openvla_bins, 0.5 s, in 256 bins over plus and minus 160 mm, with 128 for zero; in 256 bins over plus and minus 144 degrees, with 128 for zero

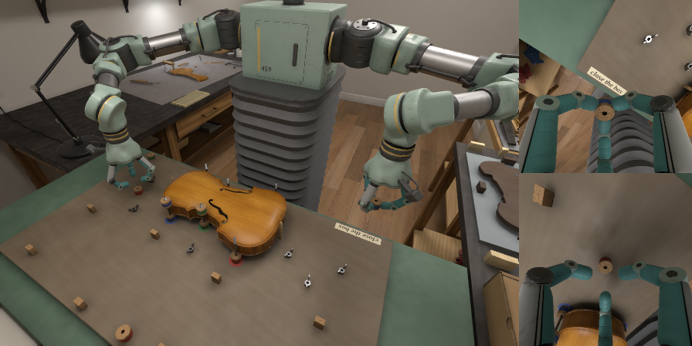R -385 24 786, 0 79 62, 52 -53 67, 41, tips 0 -29 133, 24 14 132, -25 14 133. L 273 78 610, 0 79 62, -80 37 -47, 20, tips 0 18 132, 16 -10 131, -14 -10 132. Base. Camera 1392, 0 -78 -62

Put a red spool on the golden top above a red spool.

128 154 148 128 128 128 71 128 130 128 127 127 128 130 127 128 128 128 128 128 128 128 10 128 128 128 128 128 128 128 129 128 128 128 128
